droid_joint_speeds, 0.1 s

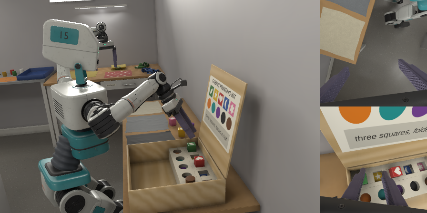R joints 58 115 -33 126 -92 91 64, 321 -541 161, 35 -39 -85, -73 -68 2, 43. L joints 167 49 -137 82 -49 115 -68, 363 380 308, -1 0 -100, -100 0 1, 128. Torso joints 198. Base. Camera -351 -1337 642, 52 79 -33, 82 -56 -5

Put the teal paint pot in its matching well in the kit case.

[-0.77, -0.65, 0.94, 0.10, -0.38, 0.79, 0.88, 0.66, 0.00, 0.00, 0.00, 0.00, 0.00, 0.00, 0.00, 0.00, 0.000, 0.000, 0.000, 0.00]
